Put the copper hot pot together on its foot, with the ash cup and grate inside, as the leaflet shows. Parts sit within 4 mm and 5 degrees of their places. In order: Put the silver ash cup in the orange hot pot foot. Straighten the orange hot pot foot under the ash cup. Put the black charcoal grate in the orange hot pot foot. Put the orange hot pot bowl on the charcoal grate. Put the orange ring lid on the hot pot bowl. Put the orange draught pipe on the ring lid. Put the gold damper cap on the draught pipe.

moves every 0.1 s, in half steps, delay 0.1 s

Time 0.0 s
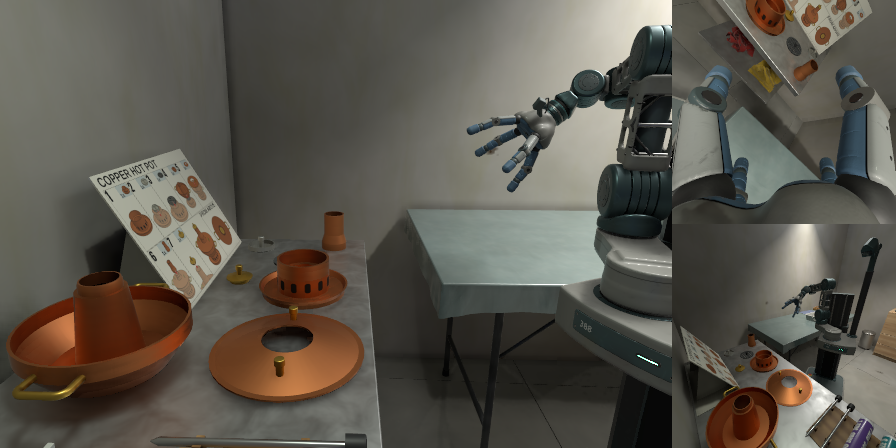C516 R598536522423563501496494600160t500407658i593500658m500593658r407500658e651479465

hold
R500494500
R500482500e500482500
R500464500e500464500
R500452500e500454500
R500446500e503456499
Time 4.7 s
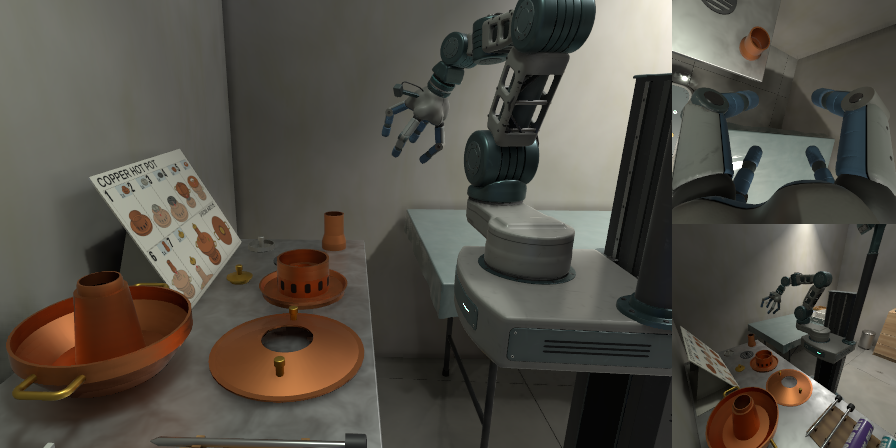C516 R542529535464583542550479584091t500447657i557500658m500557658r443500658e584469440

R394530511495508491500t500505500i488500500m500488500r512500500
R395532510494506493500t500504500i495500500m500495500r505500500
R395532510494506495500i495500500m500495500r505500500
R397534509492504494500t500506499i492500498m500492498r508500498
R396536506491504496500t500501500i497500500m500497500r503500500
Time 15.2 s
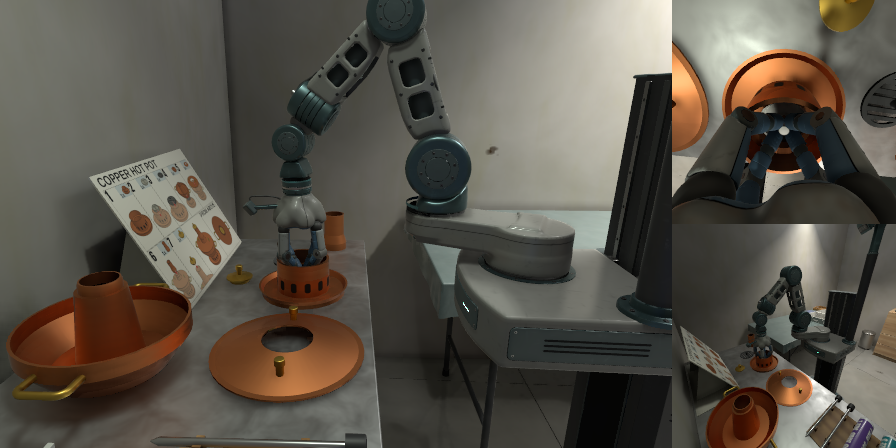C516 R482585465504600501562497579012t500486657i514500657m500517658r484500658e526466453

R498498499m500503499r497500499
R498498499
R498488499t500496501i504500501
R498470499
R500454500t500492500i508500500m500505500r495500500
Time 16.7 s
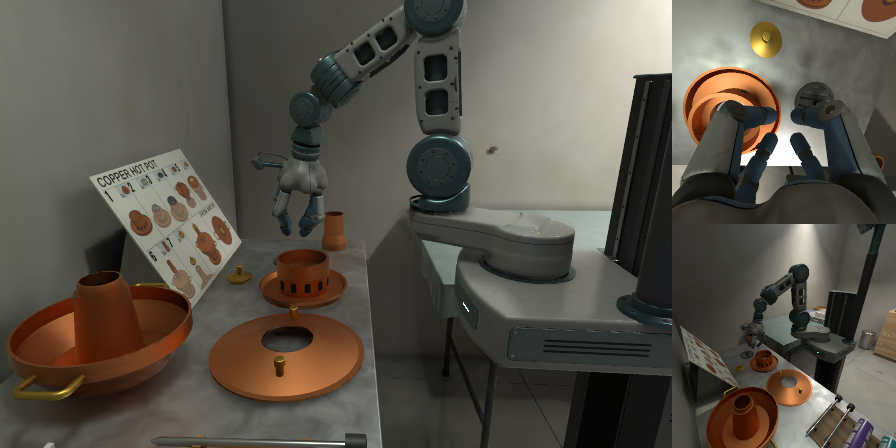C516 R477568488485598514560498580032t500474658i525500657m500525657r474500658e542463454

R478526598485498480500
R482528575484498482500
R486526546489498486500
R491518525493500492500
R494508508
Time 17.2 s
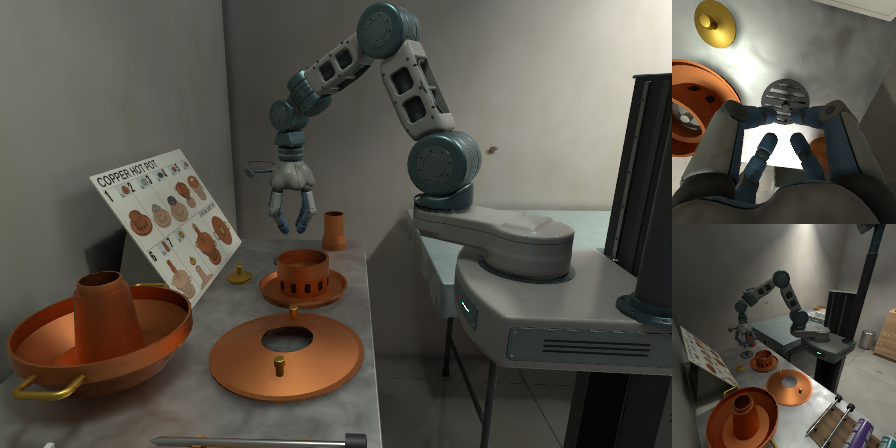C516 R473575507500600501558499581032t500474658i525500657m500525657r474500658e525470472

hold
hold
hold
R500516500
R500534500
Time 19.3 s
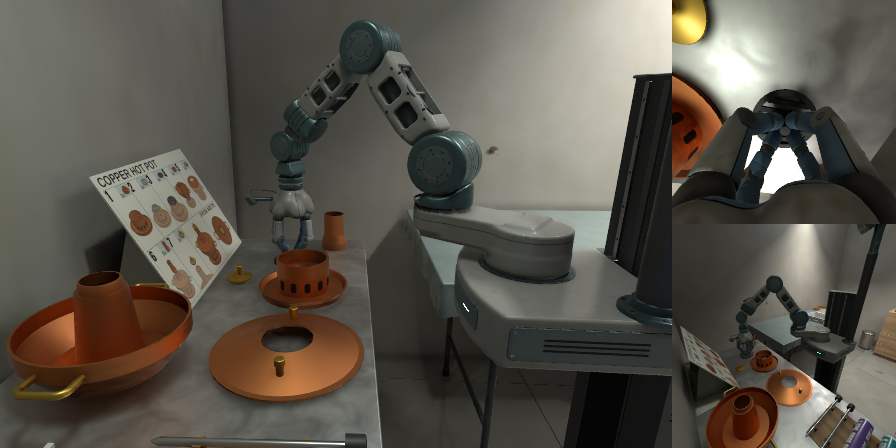C516 R472592507499600501558500581012t500487658i515500658m500518658r485500658e517477478

R500468500
R500462500t500509496e520488496
R500466500t500510496i486500493m500484492r514500493
R500476500t500511495i485500492m500482491r516500492
R500488500t500512493i483500490m500480489r518500490
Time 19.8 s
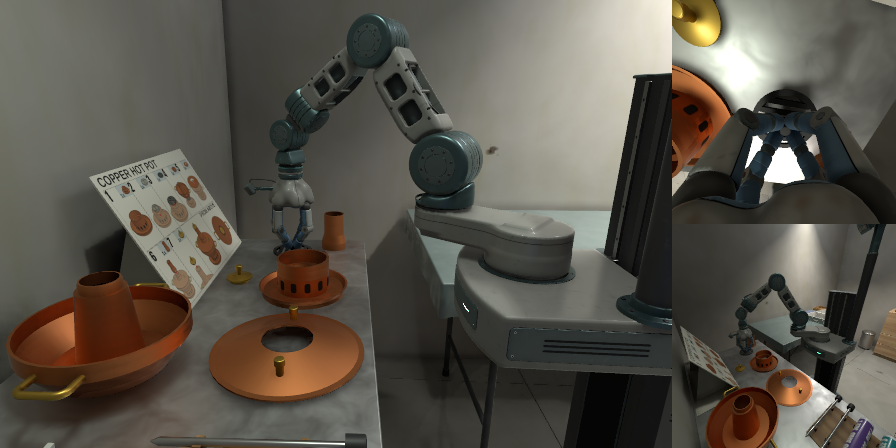C516 R473585507499600501558500582010t500488657i515500657m500517658r485500657e520474476

Rt500513493i482500490m500479489r519500490
R500498500
R500498500i482501490m500480489
hold
R501490498
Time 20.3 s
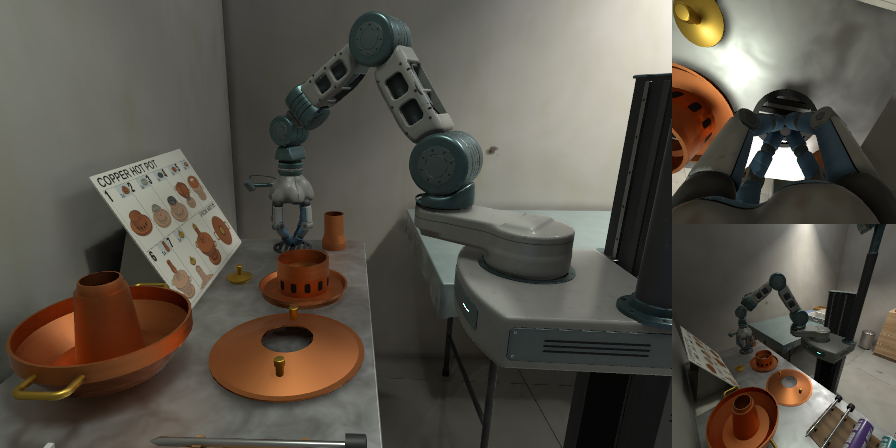C516 R472583507499600501558500581010t500488657i514500657m500517658r486500658e521473476

R501474492
R502456477499500502500
R505440456500500504500
R511436437502500505500
R516436421503500508500i483501490r518501489
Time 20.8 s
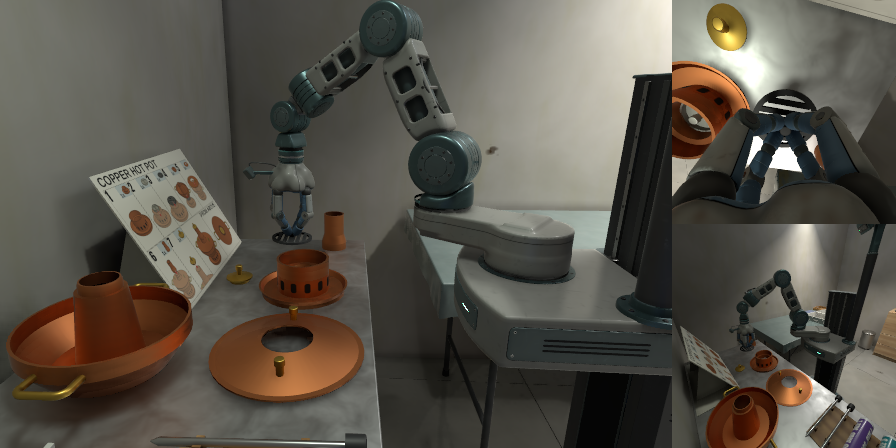C516 R473573501497600501558501581010t500488657i514500657m500517658r486500658e526469471

R520448408503500508500i483501490r518501489
R525460401503502508500i483501490r518501489
R528478399503500508500i483501491m501480489r518501490
R527496400502500505500i483502491m501480489r518502490e560494455
R524510412502500505500i483502491m501480489r518502490e543498467
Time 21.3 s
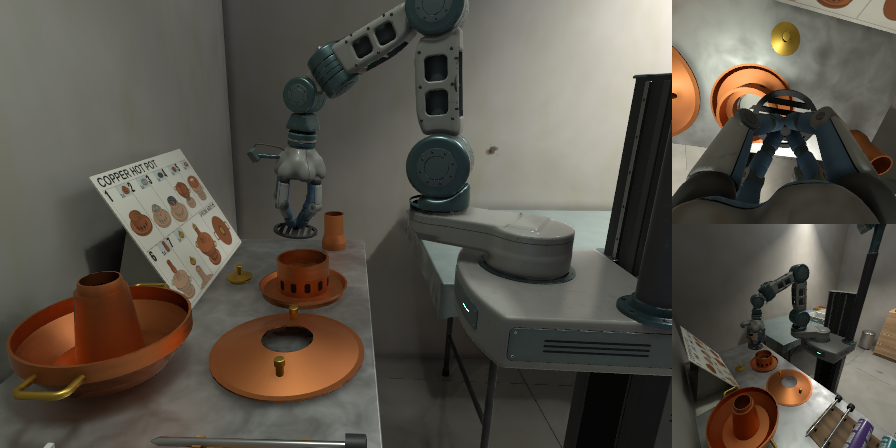C516 R479563477489599505558502581010t500488657i514500657m500517658r486500657e543463454

R518518431i483502491m501480489r518502490
R513520456i483502491m501480489r518502490
R508522477t500513493i483502491m501480489r518502490
R503516493i483502491m501480489r518502490
Ri483502491m501480489r518502490
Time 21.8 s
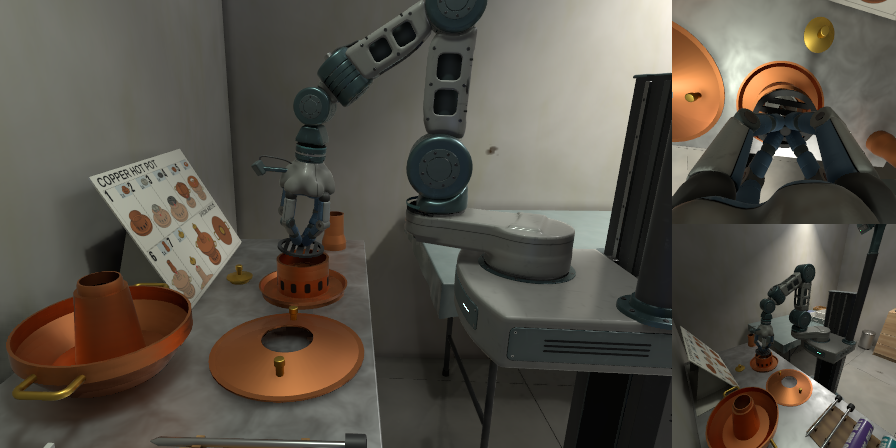C516 R482568464488599505558503581010t500488657i514500657m500517658r486500657e548462448

Ri483502491m501479489r518502490
R499498502i483502491m501479489r518502490
Ri483502491m501479489r518502490
Ri483502491m501479489r518502490
R500504500501500503500i483502491m501479489r518502490
R502508501503498503500i483503491m501479489r518503490
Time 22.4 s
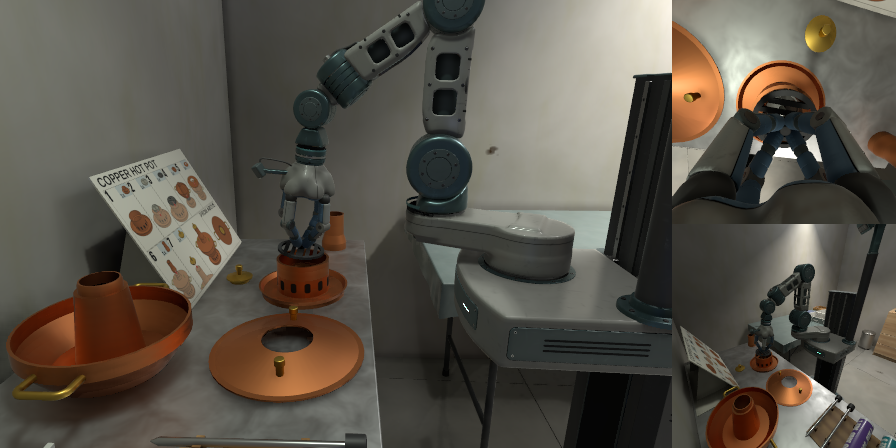C516 R482569464488599505558503581010t500488657i514500657m500517658r486500657e548462448

R502510501i483503491m501479489r518503490
R500510500i483503490m501479488r518503490
R501510498i483503490m501479488r518503490
R503510499i483503490m501479488r518503490
R504510500i483503491m501479488r518503490
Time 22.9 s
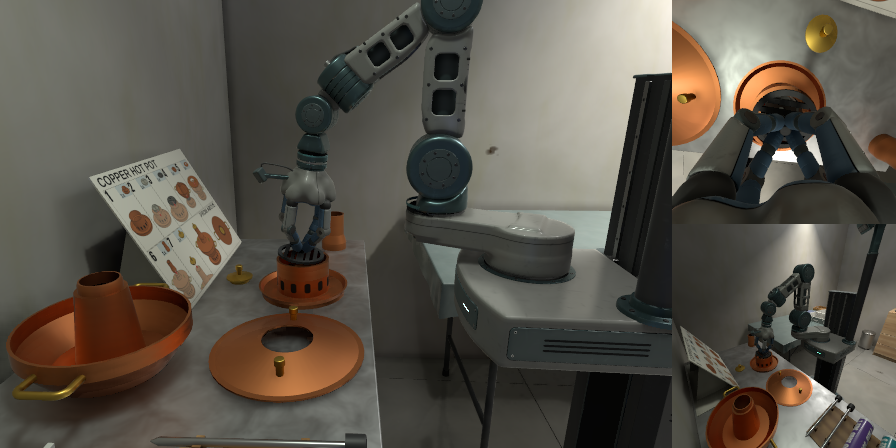C516 R482572464486599506557503582010t500488657i514500657m500517658r486500657e547462448

R504510500i483503491m501479488r518503490
R503510499i483503491m501479488r518503490
R501508498i483503490m501479488r518503490
R498508499501500498500i483503490m501479488r517503490
R497510501500500496500i483503490m501479488r517503490
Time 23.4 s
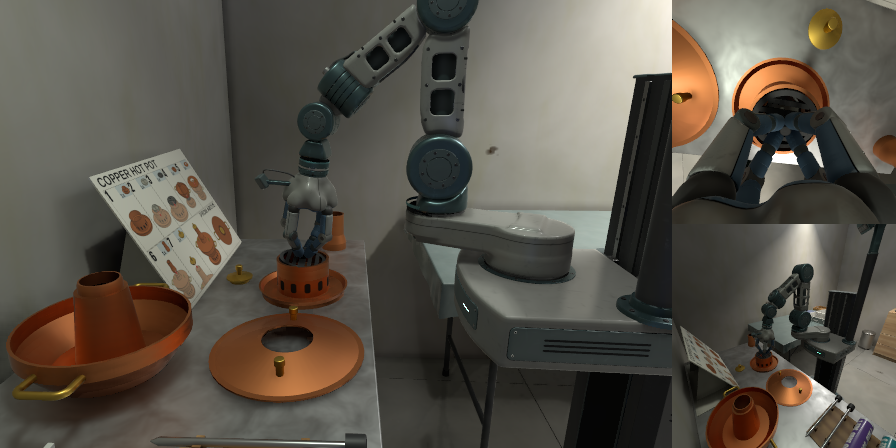C516 R483574464486599506557503582010t500488657i514500657m500517658r486500657e545462449

R497510501497500492500i483503491m501479488r517503490
R497510501497500492500i484503491m501479488r517503490
R497510501497500492500i484503491m501479488r517503490
R497510501498500490500i483503491m501479488r517503491
R497510501496500489500i483503491m502479488r517503491
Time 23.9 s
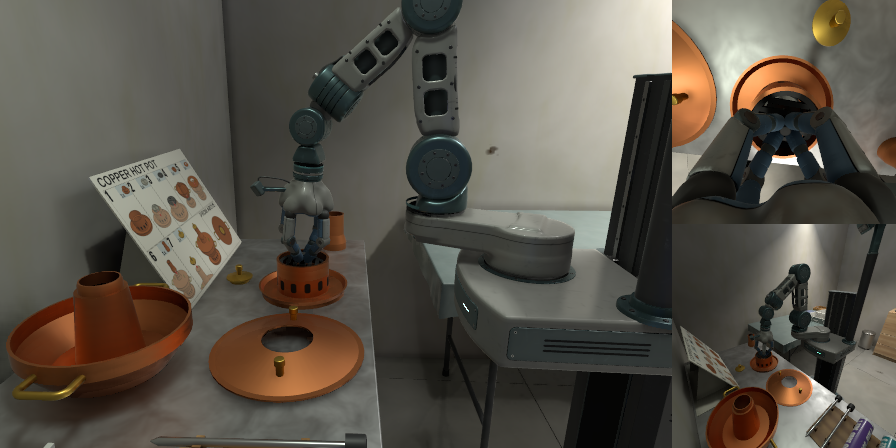C516 R482577464492600505558501582010t500488657i514500657m500517658r486500657e539463450

R497510501497500492500i484503491m502479488r517503491
R499510502498500495500i483503491m502479488r517503491
R500508500497500497500i483503491m502479488r517503491
R498504499499500497500i484503491m502479488r517503491
R500502500i484503491m502479488r517503491
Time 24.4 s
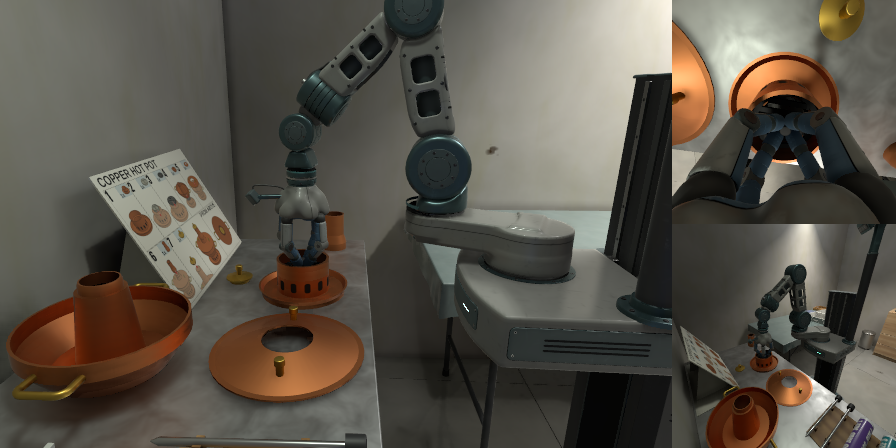C516 R482580464499600502558499582010t500488657i514500657m500517658r486500658e532464451

R500500500i483503491m502479488r517503491
Ri483503491m502479488r517503491
Ri483504491m502479488r517504491
Rt500507497i492502496m501489495r509502496
Rt500499500i501500500m500499500r501500500
Rt500498500i502500500m500502500r498500500
R500498500t500496500i504500500m500504500r496500500
R500490500t500491499i508500499m500508499r492500499
R500474500t500491500r492500499
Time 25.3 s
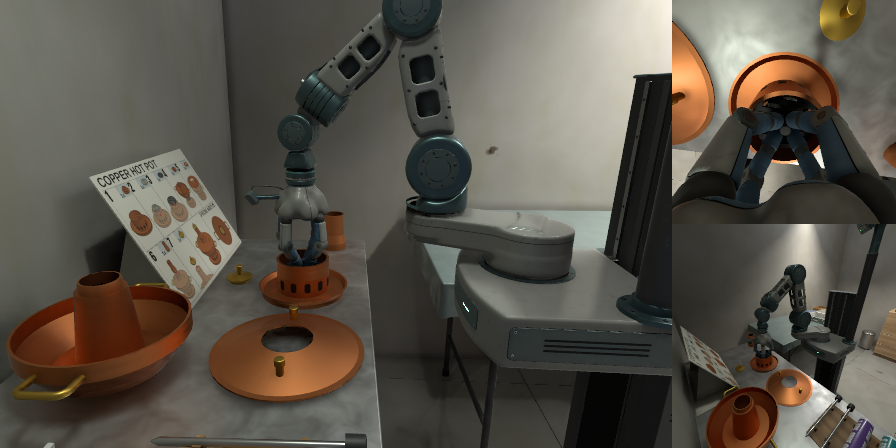C516 R482580464500600502558499582015t500485658i517500658m500519658r483500658e532464451

R499458497501500503500t500490500i509500500m500509499r490500500
R495450496502498505500t500482500i518500500m500518499r482500500
R488452488504494511500t500473500i528500500m500527500r472500500
R478456481507490519500t500471500i529500500m500528500r471500500
R468460473509484524500m500518500
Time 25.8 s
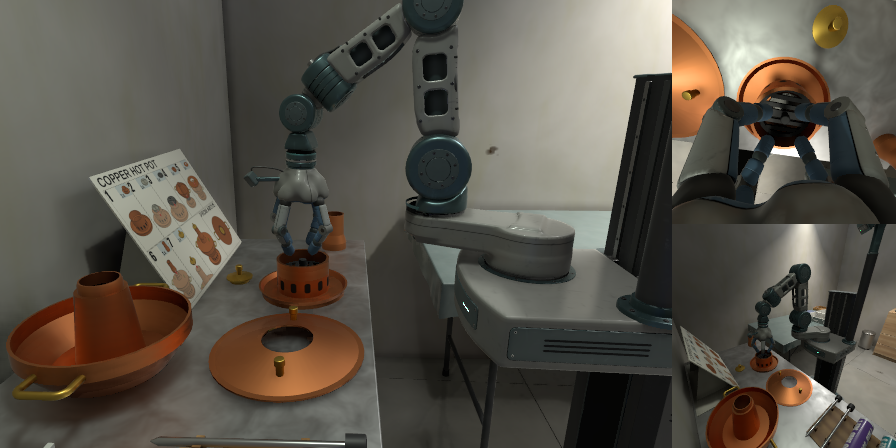C516 R481570463495600503556500583058t500462658i537500658m500539658r463500658e541462449

R459464464510480526500
R450468455510478526500
R443472450511476525500
R435472444509474524500m500501500e497500492
R429474437509470519500e482500492
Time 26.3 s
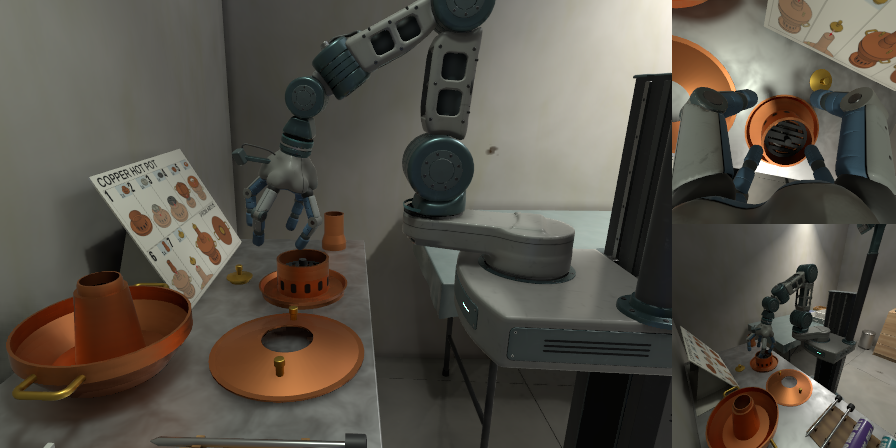C516 R469561454472596509540503591095t500443658i557500657m500557658r443500658e549462444

R425476433509468515500
R422478430506468511500
R423482428504468506500
R425484429503468503500
R426484425504468502500
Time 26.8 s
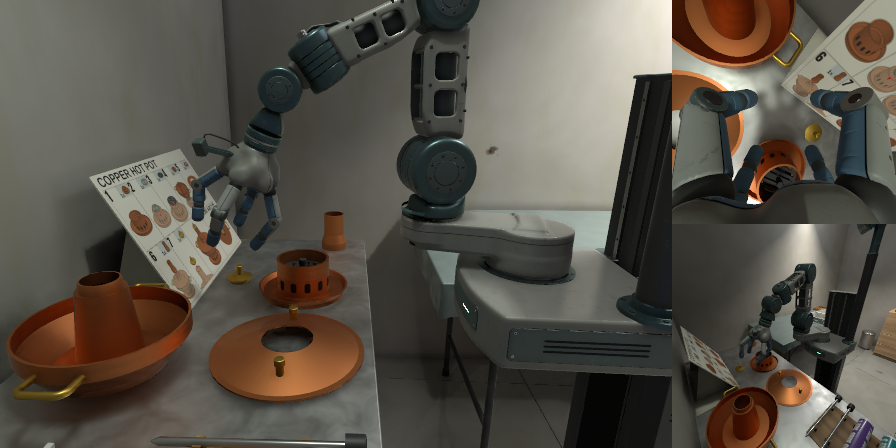C516 R449555436459591505513500599095t500443658i557500657m500557658r443500658e539462440

R427484423503468499500
R428486421500466496500
R428488421499466493500
R431488419500466491500
R435486416500466489500
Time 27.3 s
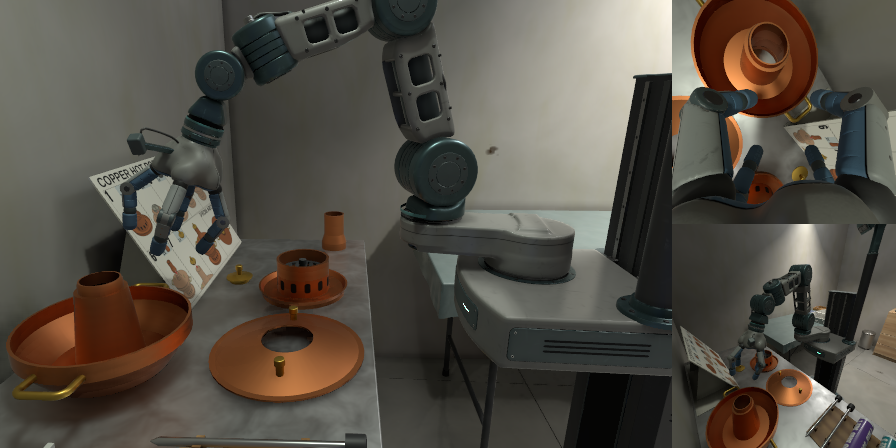C516 R430551416462592495484499599095t500443658i557500657m500557658r443500658e521466433

R443488422502468490500
R452490430502474490500
R466494445501480492500
R478498461502486496500
R489500480501492498500
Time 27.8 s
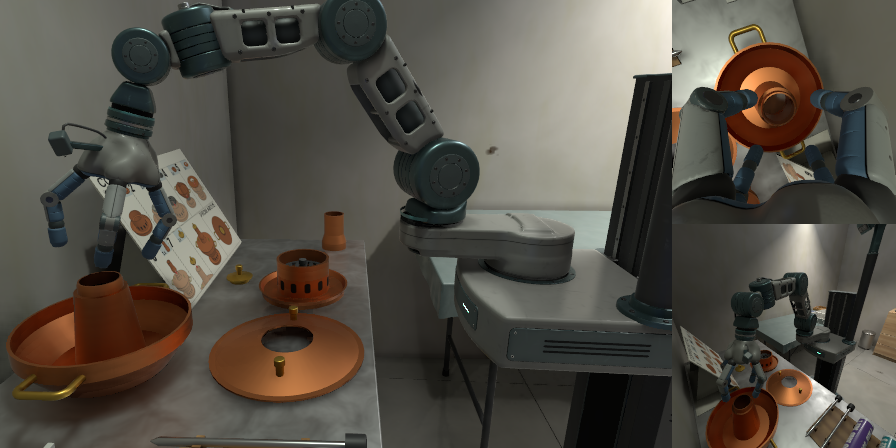C516 R417549397474596488459500591095t500443658i557500657m500557658r443500658e503475423

R498498490500496500500
hold
R500500500
hold
R499502502
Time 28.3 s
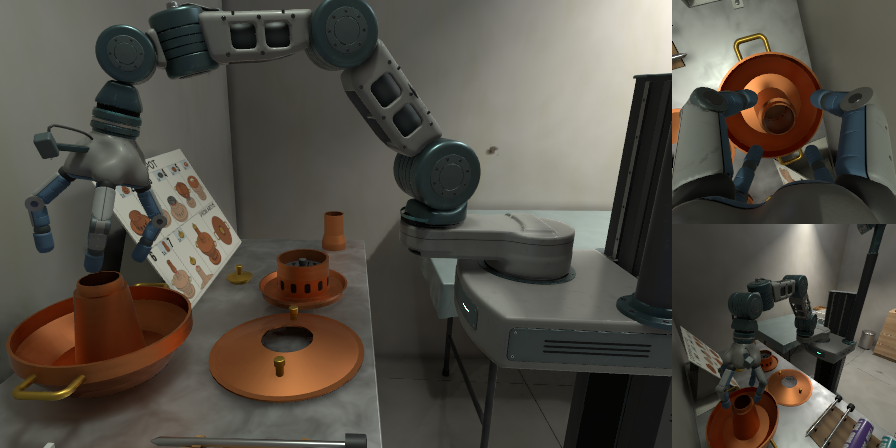C516 R415549394475596488455500589095t500443658i557500657m500557658r443500658e500477422

R499516502
R499532502
R499550502
R499562502
R499566502
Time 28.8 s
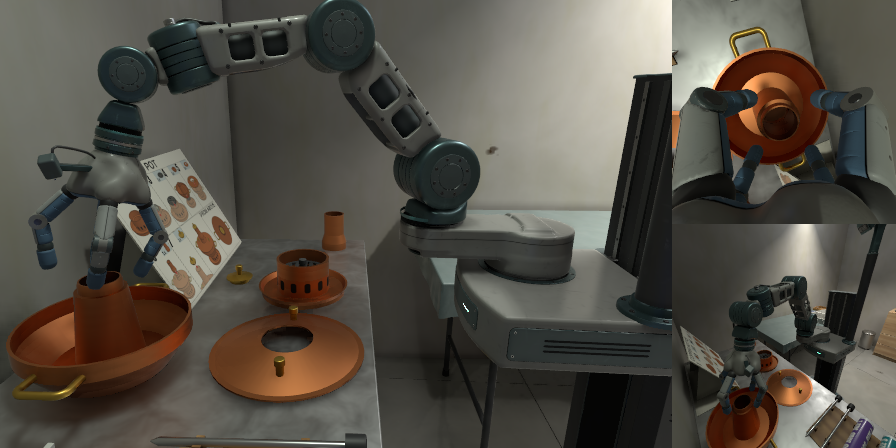C516 R415557395475596488455500590095t500443658i557500657m500557658r443500658e499478422

R499562502
R500550500
R502538501t500506500i494500500m500494500r506500500
R500520500t500512500i488500500m500488500r512500500
R502508501t500512500i488500500m500488500r512500500
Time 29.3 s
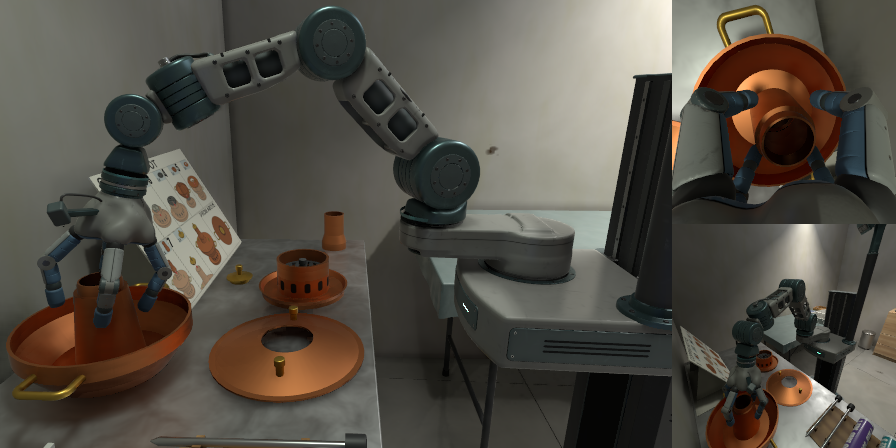C516 R415570395475596488455500590090t500446658i555500658m500555658r445500658e496481421

R500502500t500512500i488500500m500488500r512500500
R500502500t500504499i493500498m500493498r509500498
Rt500516495i476500492m500477492r527500491
R498504499t500527489i460500482m500461482r544500481
R498504499t500530488i456500479m500458480r547500478
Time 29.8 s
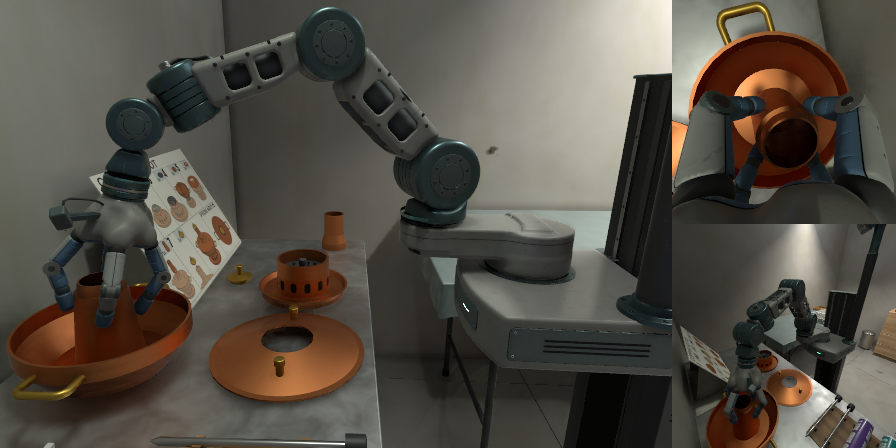C516 R415571395475596488455500589070t500455657i545500657m500544657r452500657e496481421

Ri457500480r546500479
R498504499m500459481
R498506499t500528489
hold
R498504499
hold
R498500499
R500492500
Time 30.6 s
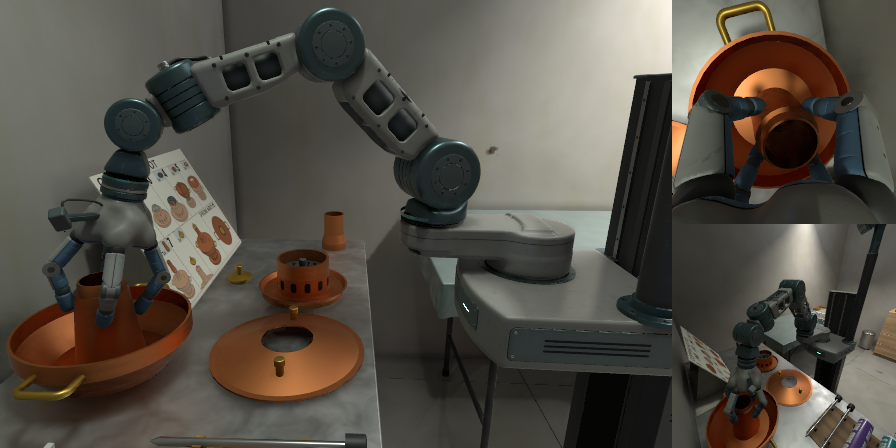C516 R415571395476596488455500589069t500455656i545500657m500543657r453500657e496482421

R500482500
R500468500
R498456499499500502500
R500458500
R502462501
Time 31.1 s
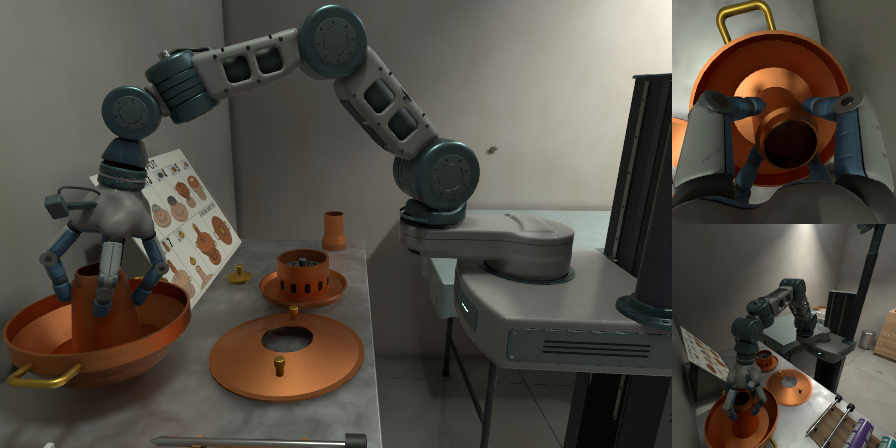C516 R415566395476596488455500589069t500455656i544500657m500543657r453500657e497480421

R502472501
hold
hold
hold
R513484495
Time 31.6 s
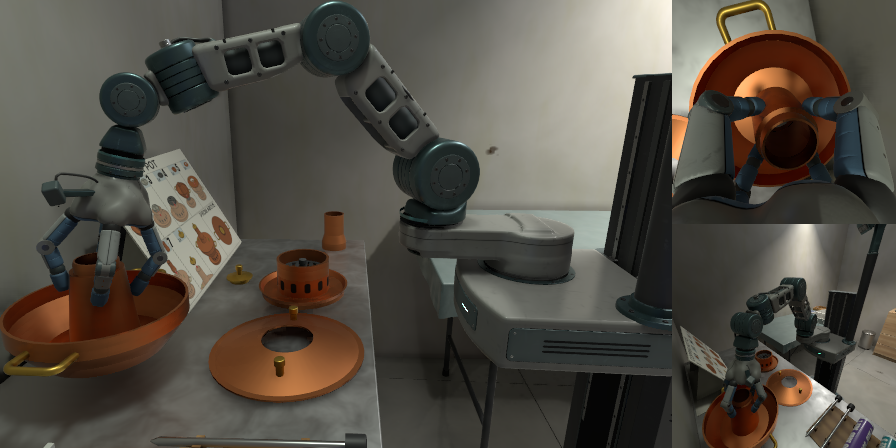C516 R415563395476596488455500589069t500455656i544500657m500543657r453500657e498479421

R526474490
R548466491501500503500
R566462499
R581462519501500503500
R588462538501500503500e583456544
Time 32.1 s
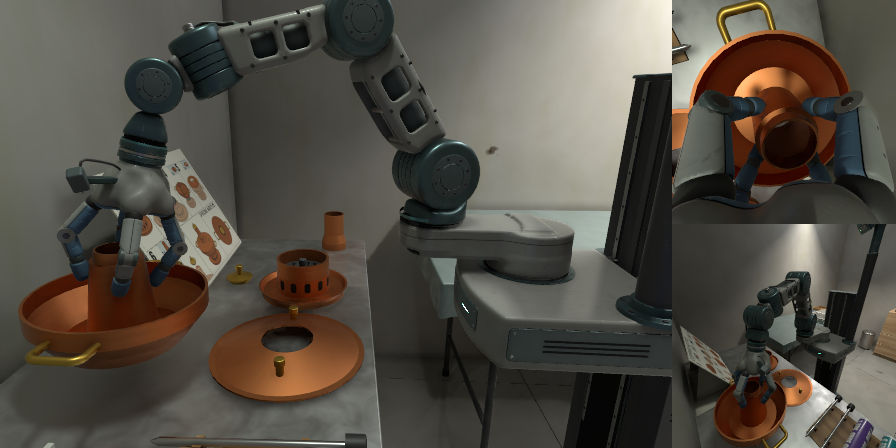C516 R425558393474596489455499590069t500455656i544500657m500543657r453500657e506473421

R591464556503500503500
R586464567
R581468574502500501500
R577472578502500501500
R573472581
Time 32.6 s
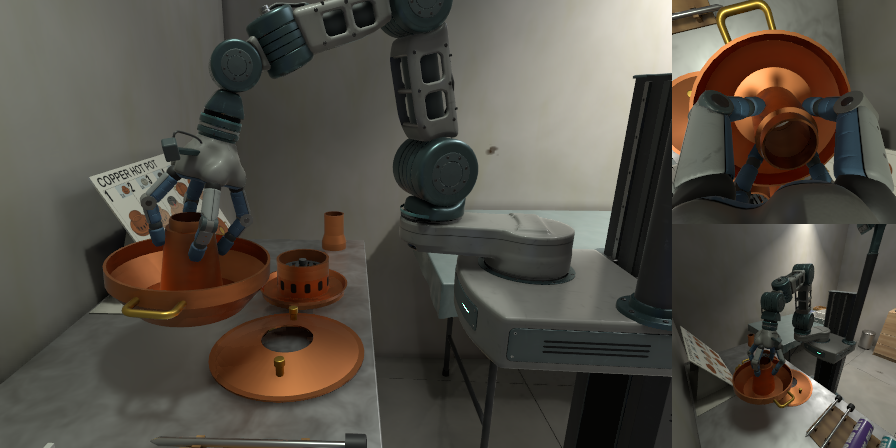C516 R447551409471595490456496589069t500455656i544500657m500543657r453500657e529464434

R571472585502500501500
R568474588502500501500t500528490i458499481m499459481r546499479
R564476591502500501500i458499481m499459481r546499479
R563478590502500501500i458499481m499459481r546499479
R562480592502500501500i458499481m499459481r546499479
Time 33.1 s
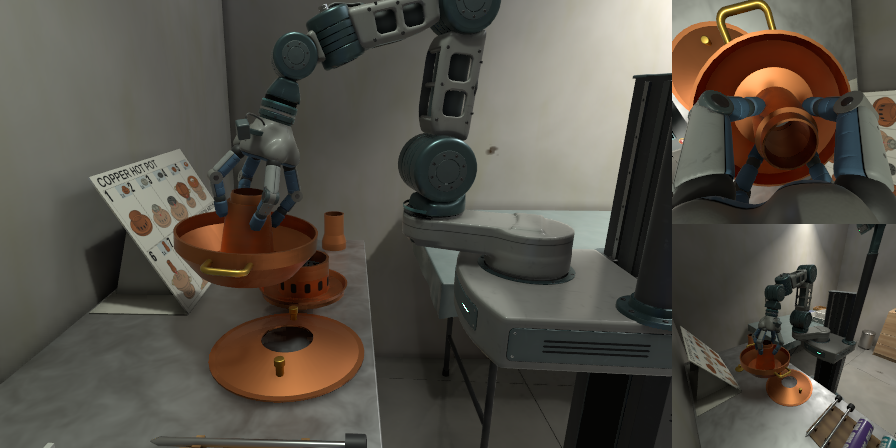C516 R465546431470595491456494589069t500455656i544500657m500543657r453500657e551463446

R559482593502500501500i458499481m499459481r546499479e569508531
R558484596501500503500i458499481m499459481r546499479
R555488593501500503500i458498480m499459481r546498479
R553494587i458498480m498459481r546498479
R540502571502500501500i458498481m498459481r546498479
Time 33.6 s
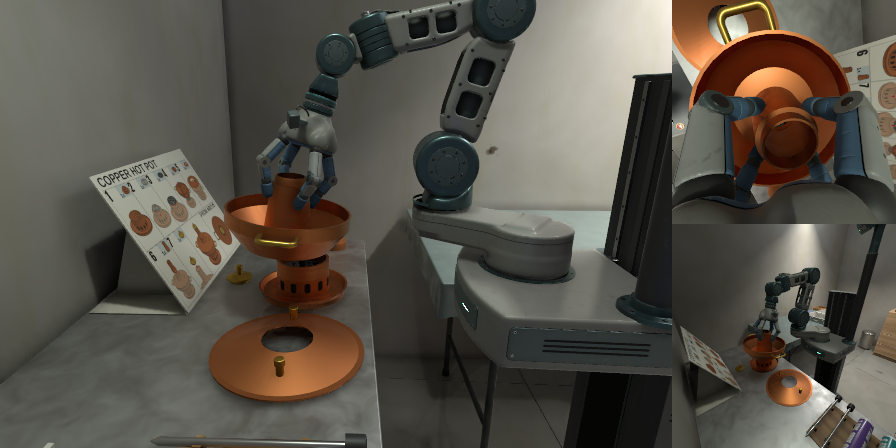C516 R479544454468594492455492589069t500455656i544500657m500543657r453500657e569465452

R531512553i458498481m498459481r546498479
R517518530i458498481m498459481r546498479
R509520513i458498481m498459481r546498479
R503510503i458498481m498459481r546498479
Ri458498481m498459481r546498479
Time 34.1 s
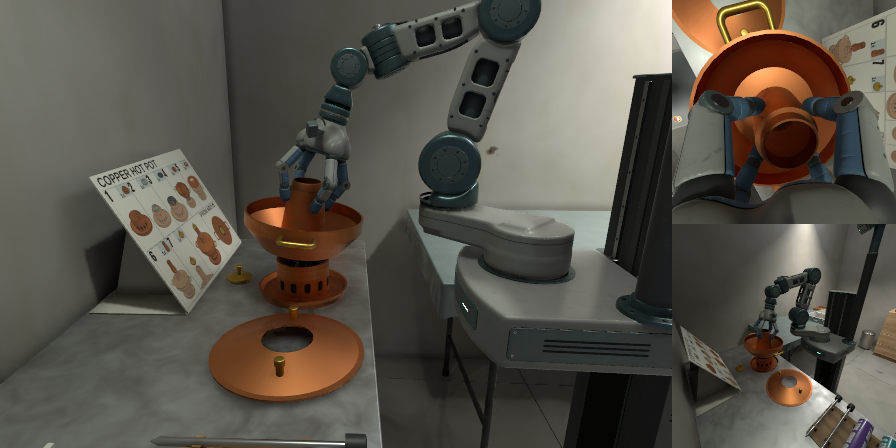C516 R485549464468594492455492589069t500455656i544500657m500543657r453500657e573465453

Ri458498481m498459481r546498479
Ri458498481m498459481r546498479
R500492500i458498481m498459481r546498479
R500494500502500501500i458498481m498459481r546498479
R498500499i458498481m498459481r546498479
R499504497502500501500i458498481m498459481r546498479
